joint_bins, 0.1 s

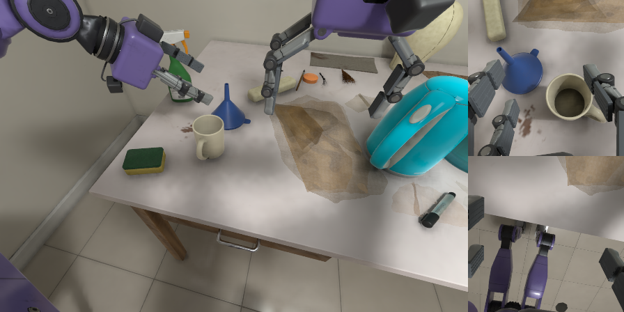R joints 121 57 -45 115 -73 115 -89, 486 -42 260, 0 0 -100, 0 -100 0, 128. L joints 49 109 -12 122 115 -33 -16, 598 199 191, 49 -57 -66, -77 -64 -2, 86. Torso joints 268. Head 14 50. Camera 220 18 439, 62 16 -77, 25 -97 0

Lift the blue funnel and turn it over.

129 128 128 128 129 128 128 255 133 117 125 115 142 122 98 102 127 128 128
